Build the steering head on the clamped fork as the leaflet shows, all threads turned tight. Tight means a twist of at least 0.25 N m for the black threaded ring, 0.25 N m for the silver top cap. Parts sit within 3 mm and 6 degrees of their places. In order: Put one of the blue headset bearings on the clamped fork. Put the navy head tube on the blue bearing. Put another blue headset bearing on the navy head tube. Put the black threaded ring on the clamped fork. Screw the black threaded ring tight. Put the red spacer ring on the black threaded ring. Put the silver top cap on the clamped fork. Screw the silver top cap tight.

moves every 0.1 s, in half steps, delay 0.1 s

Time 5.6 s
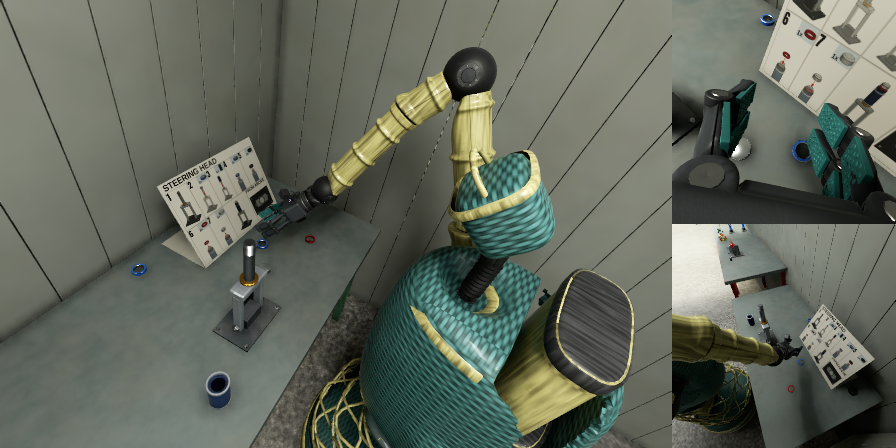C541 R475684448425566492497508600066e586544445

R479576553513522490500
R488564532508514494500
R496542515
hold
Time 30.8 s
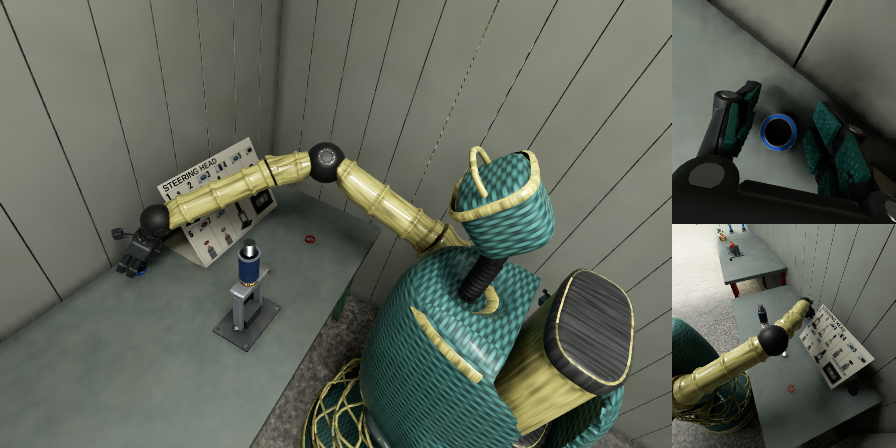C541 R382713413452588503506500600057e515620452

hold
R500500500500502500460
R500500500500502500460
R500500500500500500460
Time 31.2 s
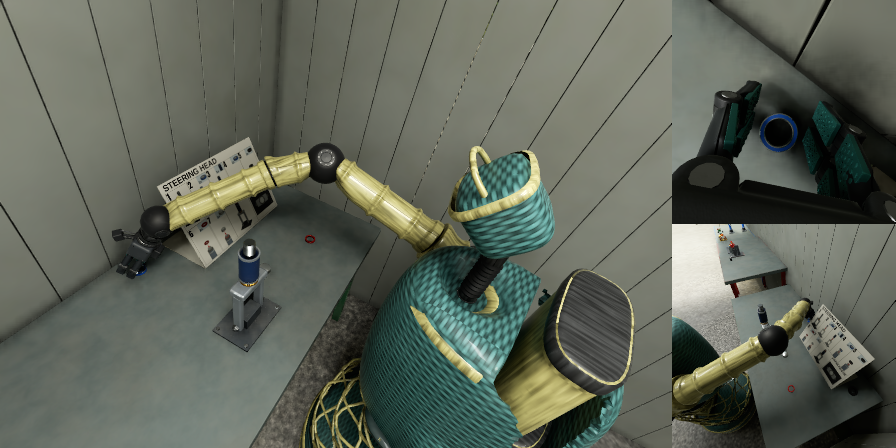C541 R382714413452588503507500600051e515620452

R500498500500500500460
R502494499
R505472498500498500500
R511442495
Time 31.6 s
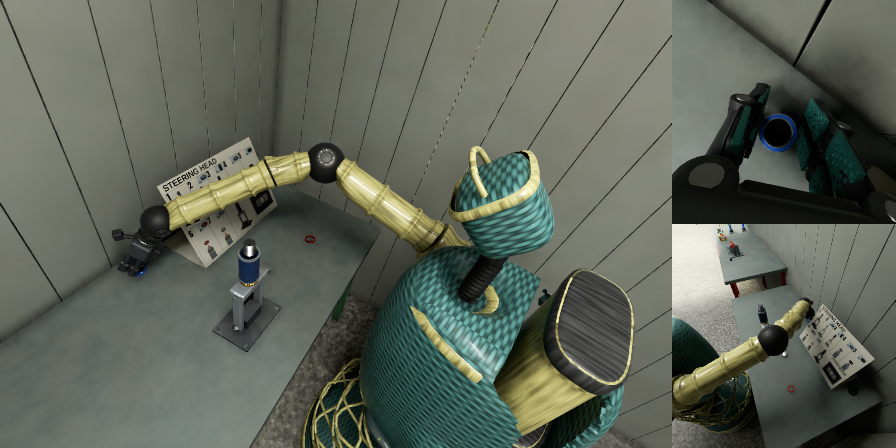C541 R382713413452588503507500600040e515620452

R526418491500496500500
R539410485e536430513
R549408483500496500500e542424512
R554410479499496498500e546428515
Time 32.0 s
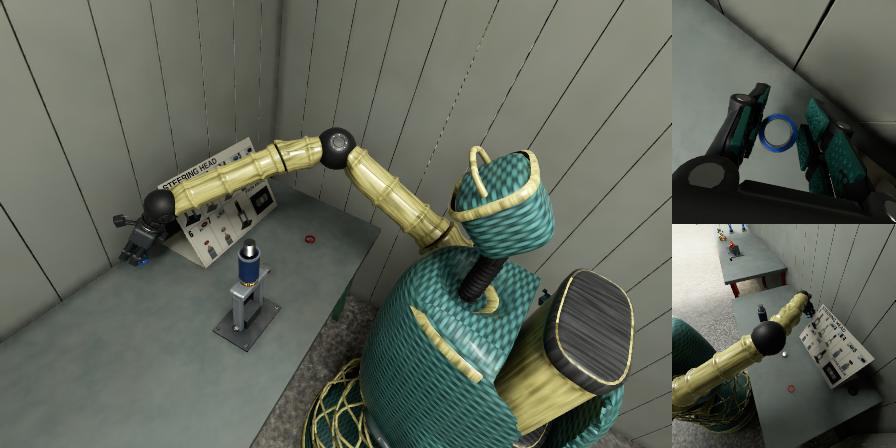C541 R388695411451587502504500600040e521608454

R560414478499496498500e548432516
R564416476499496498500e552432514
R568420475499496498500
R567422473499494498500
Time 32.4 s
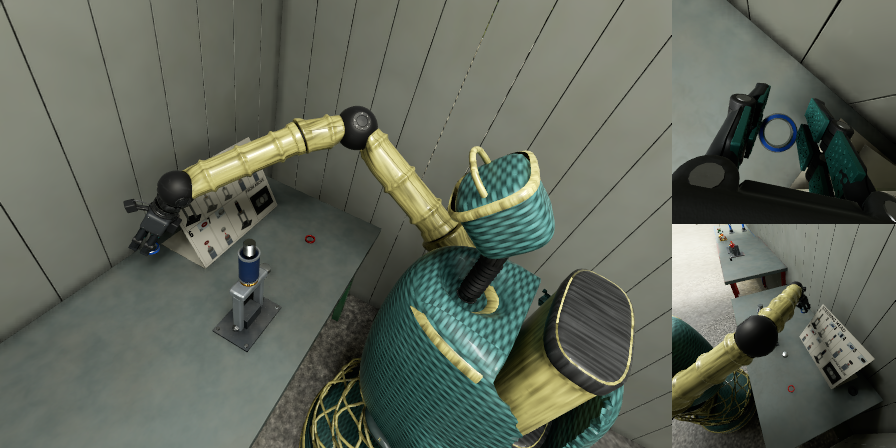C541 R402677406451587500502500600040e532592457

R569424474
R571426473500496500500
R575428472500496500500
R577428471499496498500
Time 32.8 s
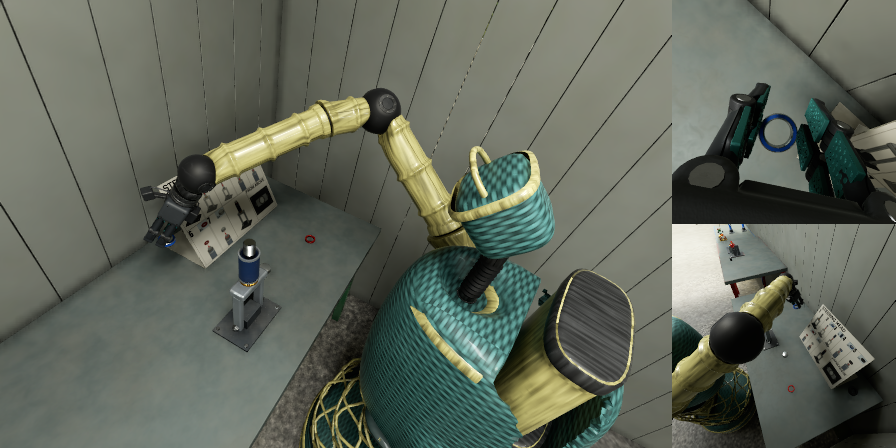C541 R417660401451587499498500600040e544579460

R578432473499496498500
R577434471499496498500
R579436472499496498500
R581434471499496498500
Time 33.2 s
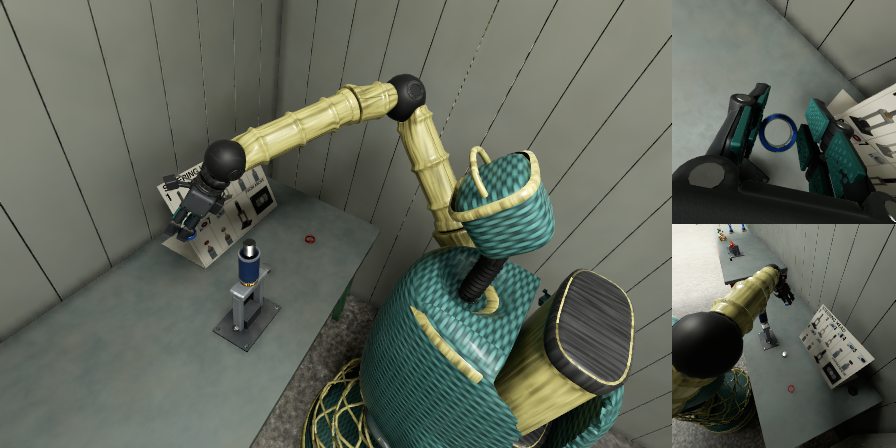C541 R434645395451587498495500600040e558569462

R581438471499496498500e564460502
R582442468501496497500
R584446468502496499500
R587450469500496500500
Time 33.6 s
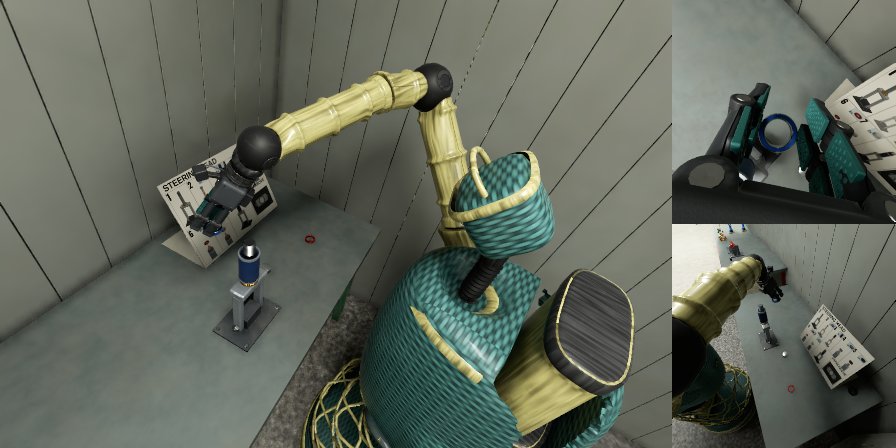C541 R452632388452587496492500600040e572560463

R587462469499496498500
R580476469499496498500
R558500477
R532518488
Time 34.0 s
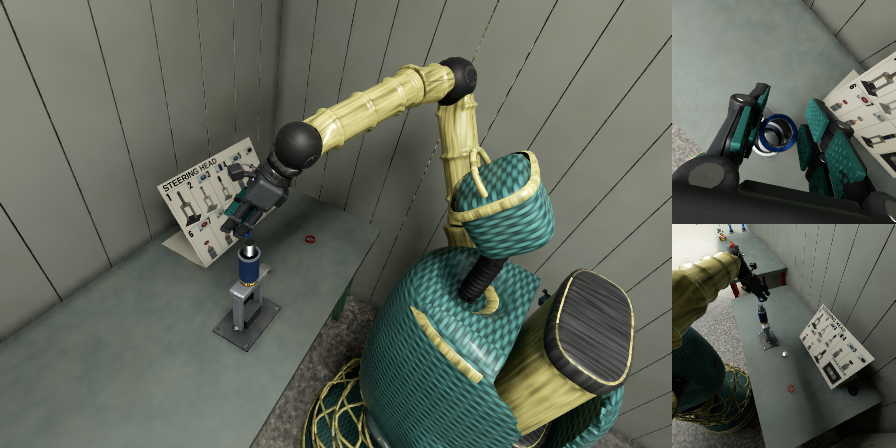C541 R470625382451587495490500599040e586554464

R513520494
hold
hold
hold
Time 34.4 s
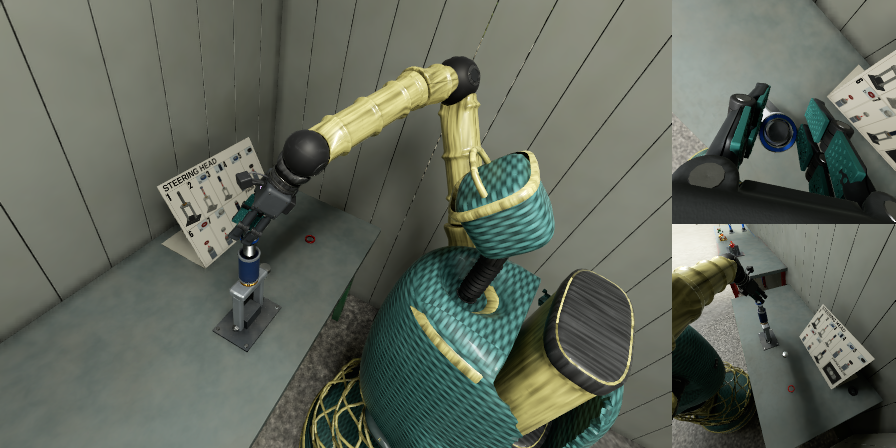C541 R473628381452588495490500599040e588553464

R499510503
R500520504
R499524503
R498522501
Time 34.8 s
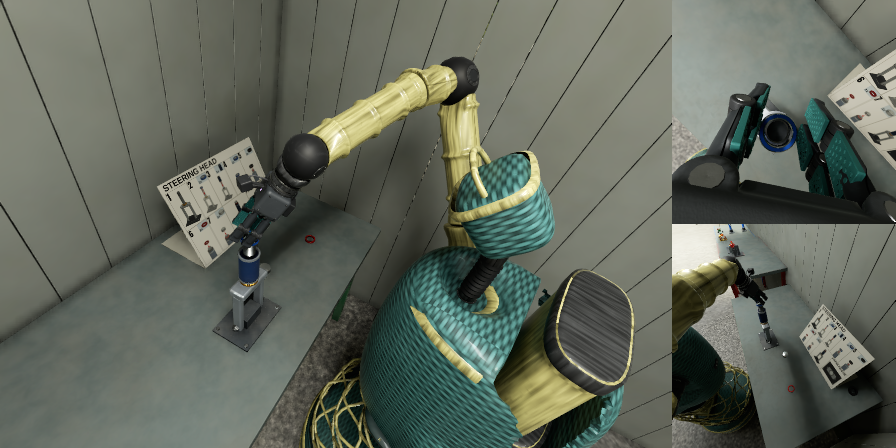C541 R473631382452588495490500599040e588554465

R499528498
R500536500
R500536500
R500530500
